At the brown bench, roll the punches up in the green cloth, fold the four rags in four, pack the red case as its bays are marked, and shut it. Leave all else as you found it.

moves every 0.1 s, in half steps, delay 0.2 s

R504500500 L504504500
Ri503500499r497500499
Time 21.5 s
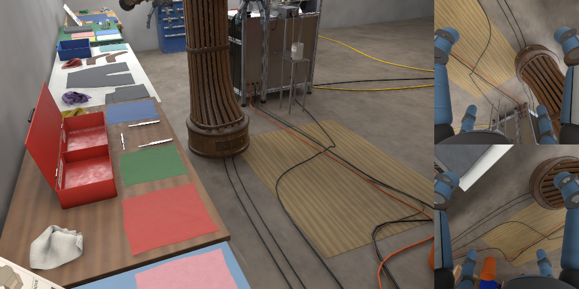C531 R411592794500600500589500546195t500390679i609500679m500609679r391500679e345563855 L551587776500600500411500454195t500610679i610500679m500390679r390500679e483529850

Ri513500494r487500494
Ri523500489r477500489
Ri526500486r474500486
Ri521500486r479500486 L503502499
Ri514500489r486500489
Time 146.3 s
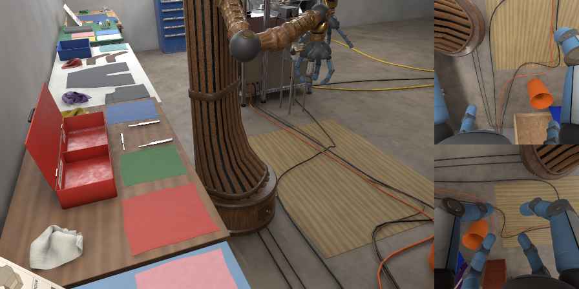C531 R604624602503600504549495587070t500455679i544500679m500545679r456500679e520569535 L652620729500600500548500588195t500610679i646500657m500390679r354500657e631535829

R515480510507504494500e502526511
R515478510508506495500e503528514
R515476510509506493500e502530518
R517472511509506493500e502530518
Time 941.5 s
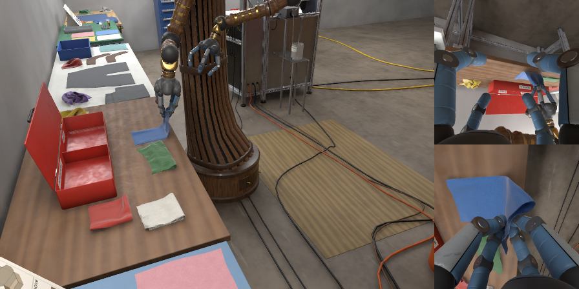C531 R432660600486599495590511458002t500489681i513503681m502511683r488497682e431600707 L470639703456579457589544488099t500560679i559500679m500441679r441500679e600550735

R458500486506500485500
R458500486504500484500
R457500488504500484500
R461504490503500486500
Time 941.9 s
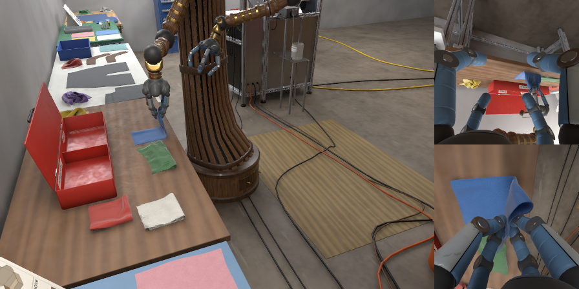C531 R423660597497600499591502458002t500489681i513503681m502511683r488497682e424595702 L470639703456579457589544488099t500560679i559500679m500441679r441500679e600550735

R466512489503500486500
R467516490504500489500
R467516490504500489500
R467514490502502488500
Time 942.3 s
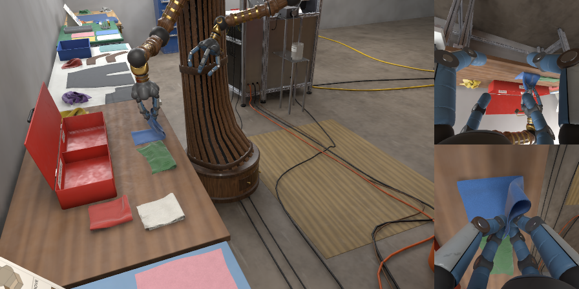C531 R415661594509600503591493458002t500489681i513503681m502511683r488497682e418590696 L470639703456579457589544488099t500560679i559500679m500441679r441500679e600550735

R469514493502502490500
R480508497502500494500
hold
hold
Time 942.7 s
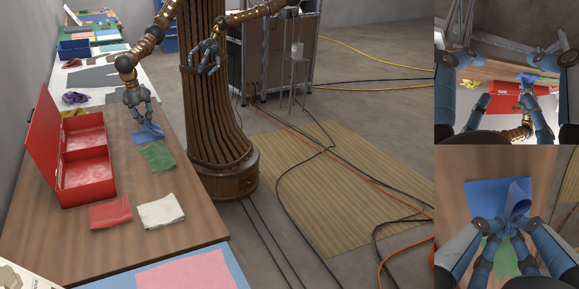C531 R409665591517598506589487457002t500489681i513503681m502511683r488497682e414586690 L470639703456579457589544488099t500560679i559500679m500441679r441500679e600550735

hold
hold
hold
hold
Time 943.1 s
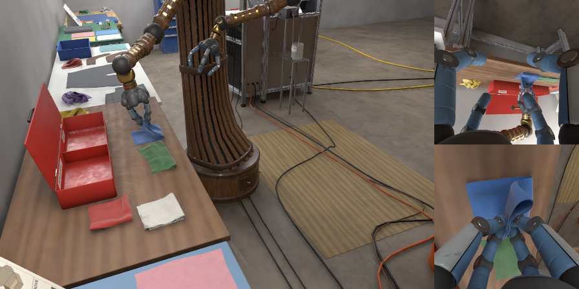C531 R408666591518598507590487457002t500489681i513503681m502511683r488497682e414585689 L470639703456579457589544488099t500560679i559500679m500441679r441500679e600550735

hold
R497500503499500497500
R487508500504500489500
R476518495508500479500
R471522491509500476500
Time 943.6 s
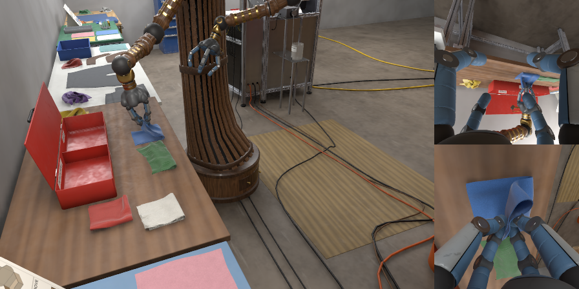C531 R407666591519598507589485457002t500489681i513503681m502511683r488497682e414585689 L470639703456579457589544488099t500560679i559500679m500441679r441500679e600550735

R471522491507500475500
R475520493506500479500
R482520496506500483500
R484518498504500489500
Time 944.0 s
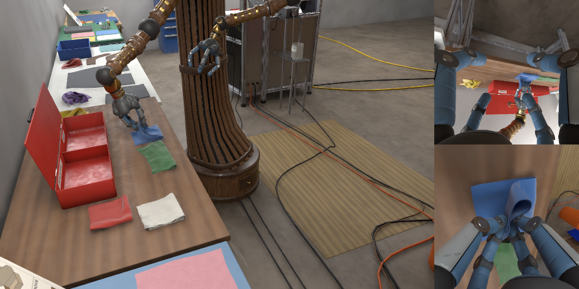C531 R402671589537592513585472456002t500489681i513503681m502511683r488497682e411577675 L470639703456579457589543488099t500560679i559500679m500441679r441500679e600550735

R485516499503500493500
R493510502503500493500
hold
R502496505500500500500
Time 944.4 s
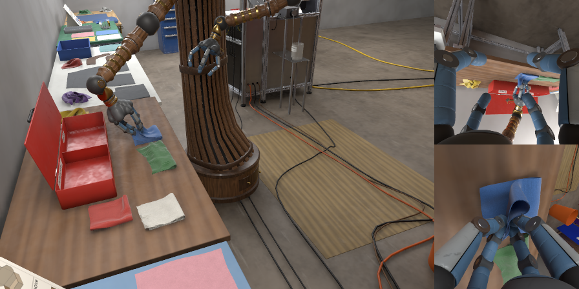C531 R399676587546587517582465455002t500489681i513503681m502511683r488497682e414567658 L470639703456579457589544488099t500560679i559500679m500441679r441500679e600550735

hold
R501494509e510490485 L498498506
Re511490483
hold
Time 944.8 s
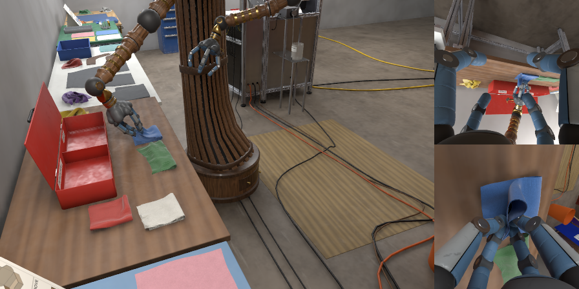C531 R399676587547587517582464455002t500489681i513503681m502511683r488497682e417563650 L470639703456579457589544488099t500560679i559500679m500441679r441500679e600550735

hold
hold
hold
hold
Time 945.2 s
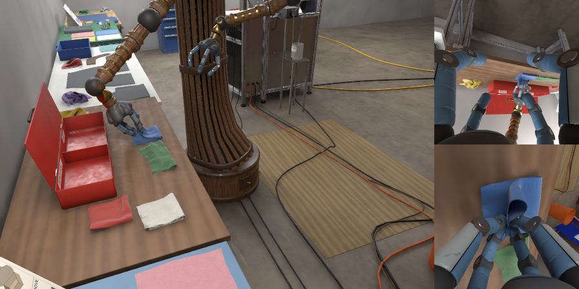C531 R399676587547587517582465455002t500489681i513503681m502511683r488497682e418562649 L470639703456579457589544488099t500560679i559500679m500441679r441500679e600550735

R499496508499500504500t500517490i477497486m498475486r523503486
R498496506497500507500t500512493i483497490m498483490r516503490
R497494507497502507500t500501496i496497495m498498495r503503495
R496494505495502507500t500502498i496497498m498499497r503503497
R497496503495500509500t500497498i501497498m498507498r498503497
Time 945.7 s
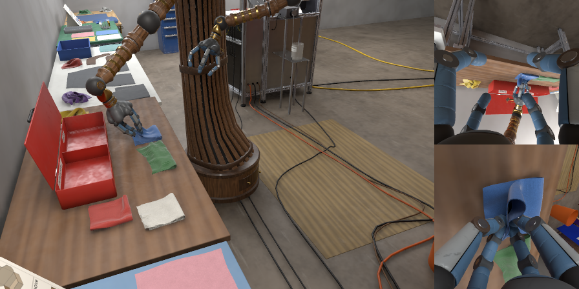C531 R398676587544588517583467455002t500489681i513503681m502511683r488497682e416566655 L470639703456579457589544488099t500560679i559500679m500441679r441500679e600550735

R497498503496500509500t500499499i499497498m498501497r500503498
R495498502496500509500t500494498i505497498m498506496r495503498
R497498503497500507500t500497498i502498498m499503497r497502499
R495498502497500507500t500492498i508498498m499509497r491502499
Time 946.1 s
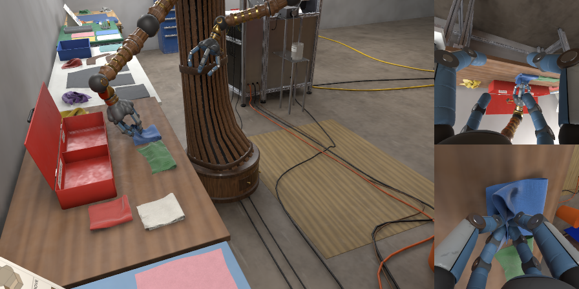C531 R397676587538591514585471456010t500486679i514501679m500515680r486499679e413571664 L470639703456579457589544488099t500560679i559500679m500441679r441500679e600550735

R495496502496500509500t500496500i505500500m500505500r494500500
R495496502495500509500t500492501i509501501m500508502r491499501
R495496502495500509500i507501502
R493498502496500509500t500490501i510501501m501510502r490499501
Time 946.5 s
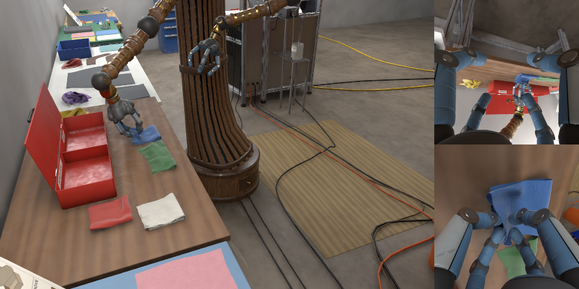C531 R396676587532594512587476456023t500479677i520499677m499521676r479501677e412573668 L470639703456579457589544488099t500560679i559500679m500441679r441500679e600550735

R494498500496500509500t500496501i504500501m501504501r496500501
R494496500496500509500t500493500i507500500m500507500r493500500
R495496502496500511500t500498500i503500500m500503500r497500500
R495498502496500511500t500493500i508500500m500508500r492500500
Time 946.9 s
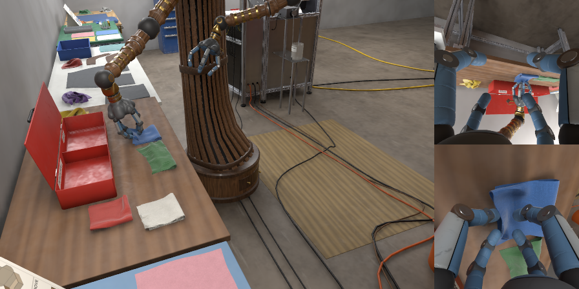C531 R394676586526596509588481457040t500470679i529500679m500530679r470500679e411575673 L470639703456579457589544488099t500560679i559500679m500441679r441500679e600550735

R495498502496500509500t500498500i503500500m500503500r497500500
R494496500496500509500t500493500i508500500m500507500r493500500
R494496500496500509500t500498500i503500500m500503500r497500500
R494498500496500509500t500493500i508500500m500507500r493500500
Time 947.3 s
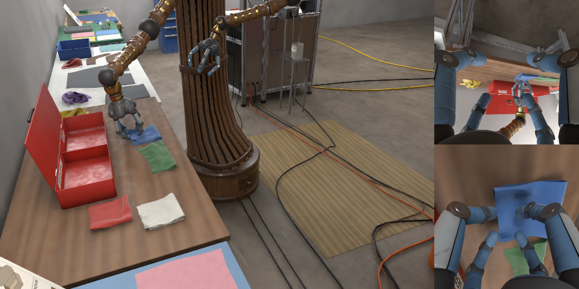C531 R393676586518598507590487457052t500464679i535500679m500536679r464500679e411577677 L470639703456579457589544488099t500560679i559500679m500441679r441500679e600550735

R496498500495500509500t500492500i508500500m500508500r492500500
hold
R499496504499500502500
Rr498500500
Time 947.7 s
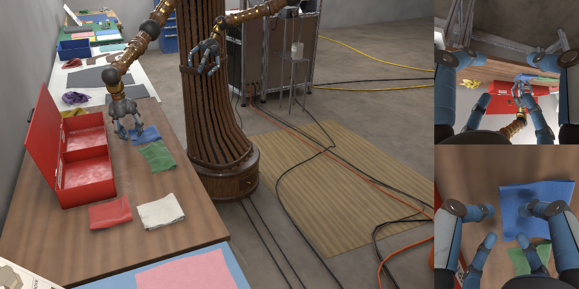C531 R391676585511599504590492458066t500457679i543500679m500542679r458500679e411579680 L470639703456579457589544488099t500560679i559500679m500441679r441500679e600550735

hold
R500496504i499500500r501500500
R502480505499500502500t500501500r501500500
R504460508499500504500t500502500m500499500r502500500
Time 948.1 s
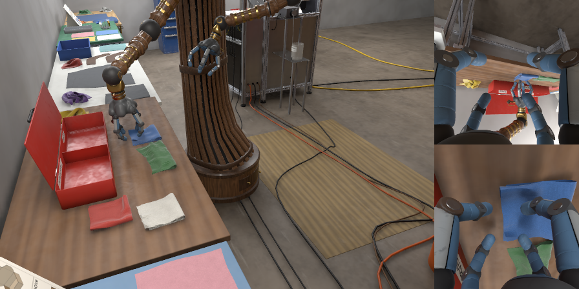C531 R391676585510599504590492458073t500453679i546500679m500546679r454500679e411579680 L470639703456579457589544488099t500560679i559500679m500441679r441500679e600550735

R505452508498500506500t500503499i496500499m500496499r504500499
R504452512498500506500t500502500i498500500m500498500r502500500
R497452531497500507500i498500500r502500500e496514539
R485452552496500509500t500505499i493500498m500494498r506500498e498520561
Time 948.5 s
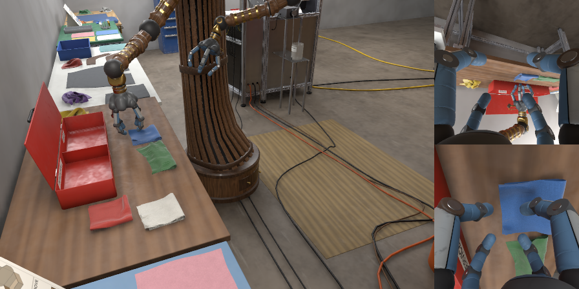C531 R392668586506600502591495458069t500456678i544500678m500544678r456500678e409580684 L470639703456579457589544488099t500560679i559500679m500441679r441500679e600550735

R479452563496500511500t500504500i496500500m500496500r503500500e498520568
R478452564496500511500t500504501i497500501m500497501r503500501
R478452564496500511500t500503501i498500502m500498502r502500502
R476456564498500512500t500504501i496500501m500496501r504500501
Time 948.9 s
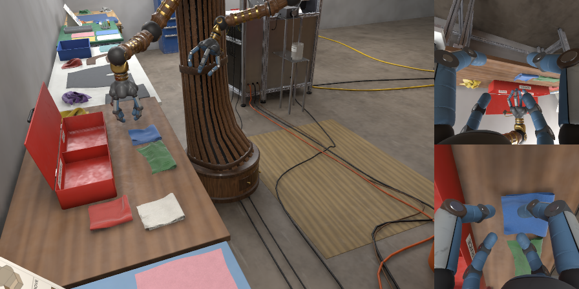C531 R389658596498600499591501458061t500460678i539500678m500540678r460500678e409584698 L470639703456579457589544488099t500560679i559500679m500441679r441500679e600550735

R458472567498500512500t500504500i495500500m500495500r505500500
R437490572498500512500t500503499i496500499m500496499r504500499e503506561
R425500575498500510500t500507497i490500496m500490496r510500496e505504560
R425502575496500509500t500505500i495500500m500495500r505500500
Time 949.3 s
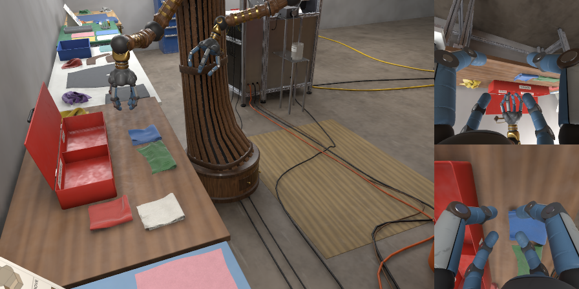C531 R381650610489599495590508458052t500465679i535500679m500537679r464500679e409587713 L470639703456579457589544488099t500560679i559500679m500441679r441500679e600550735

R426500573496500511500i497500501
R428498573498500512500t500502502i499500502m500499502r501500502
R428498573496500511500t500504500i496500500m500496500r504500500e506498553
R428498573496500511500t500505500i495500500m500495500r505500500e510500553
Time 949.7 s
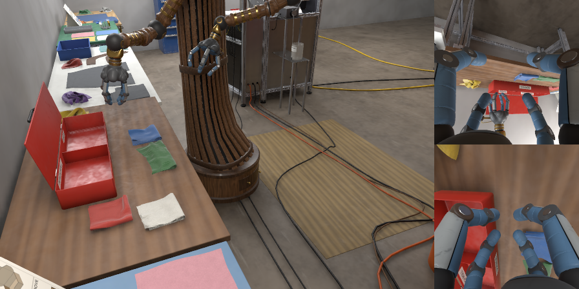C531 R364651625481598492589514458042t500470679i530500679m500531679r470500679e411588728 L470639703456579457589544488099t500560679i559500679m500441679r441500679e600550735

R428500573496502511500t500506500i495500500m500495500r505500500e507496550
R429502570496502511500t500505500i495500500m500495500r505500500e504492546
R429510559498500510500t500504500i495500500m500495500r505500500e499490532
R429518546499500508500t500503498i496500498m500496498r504500498e494490517
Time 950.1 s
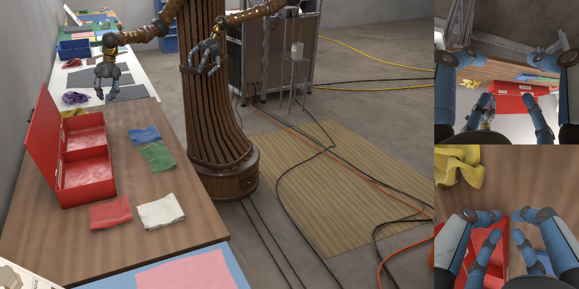C531 R348651641473596489588520457030t500476679i525500679m500526679r475500679e413587741 L470639703456579457589544488099t500560679i559500679m500441679r441500679e600550735

R430524538498500506500t500507497i491500496m500491496r509500496e490490509
R431524536498500506500t500503500i497500500m500496500r504500500e489490507
R430522538497500507500t500501500i498500500m500498500r502500500
R430522538497500507500t500498502i502500502m500503502r497500502
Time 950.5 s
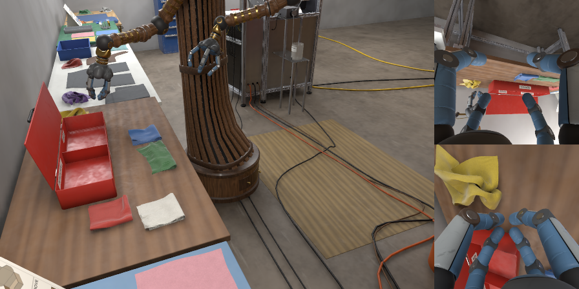C531 R333655650468594488587524457017t500482677i518500677m500519677r482500677e412585746 L470639703456579457589543488099t500560679i559500679m500441679r441500679e600550735

R432522539497500507500m500501501r499500501
R433522537497500507500t500502499i496500498m500496498r504500498
R431524536497500507500t500502500i499500500m500499500r501500500e488490493
R436522534497502507500t500501500e489492489
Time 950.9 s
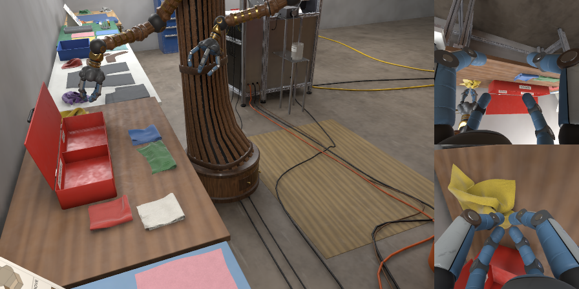C531 R317661658464592487586527456019t500481679i519500679m500520678r481500679e409582747 L470639703456579457589543488099t500560679i559500679m500441679r441500679e600550735

R462512522t500504498i495500497m500495497r505500497e492496493
R488502508t500501500i499500501m500500501r500500501e497498497
Rt500501500i499500500m500499500r501500500e501500498
Rt500504498i494500497m500495497r505500497
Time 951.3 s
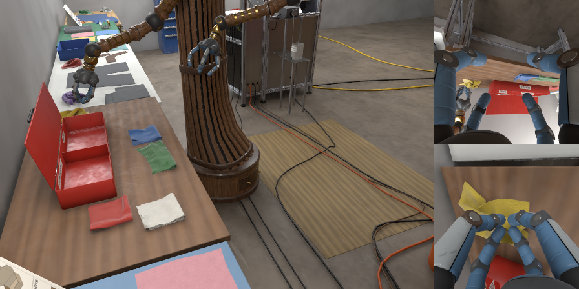C531 R306665664461591486585530456011t500485677i515500677m500516676r485500677e406580746 L470639703456579457589543488099t500560679i559500679m500441679r441500679e600550735

Rt500500501i500500501m500500501r500500501
Rt500501500i499500500m500499500r501500500
Rt500504498i494500497m500494497r506500497
R503498499t500499501i502500501m500501501r499500501
Rt500501500i499500500m500500501r500499500
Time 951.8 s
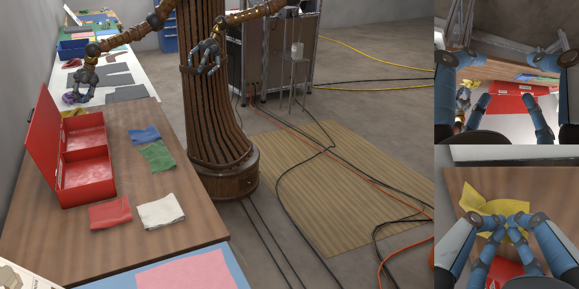C531 R306665664460591486584530455010t500485678i514500678m500515677r485500677e406580746 L470639703456579457589543488099t500560679i559500679m500441679r441500679e600550735

Rm500500501r500500501
R501498503t500498501i502500502m500501502r498500502
Ri503500502
R497510501i503500501m500502501r497500501
R490530498
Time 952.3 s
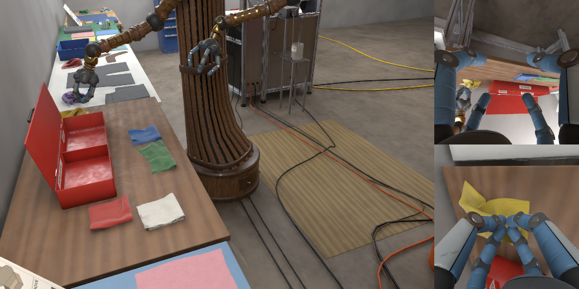C531 R306665663460591486584530455008t500487678i513500677m500514678r487500677e406580746 L470639703456579457589543488099t500560679i559500679m500441679r441500679e600550735

R486546497t500499500i502500500
R487550495i501500500m500501500
R490540498
R496524500
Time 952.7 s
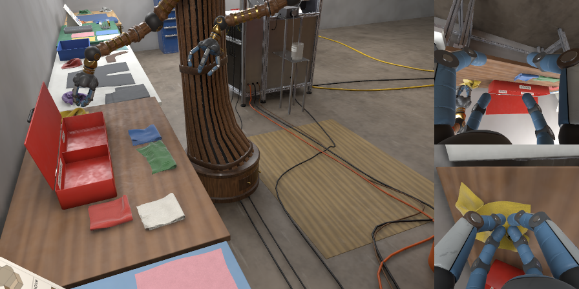C531 R304671663460591486584530455012t500484679i516500679m500516679r484500679e405580743 L470639703456579457589543488099t500560679i559500679m500441679r441500679e600550735

R499514502
R501512503
R501512503
R502514501e503506486
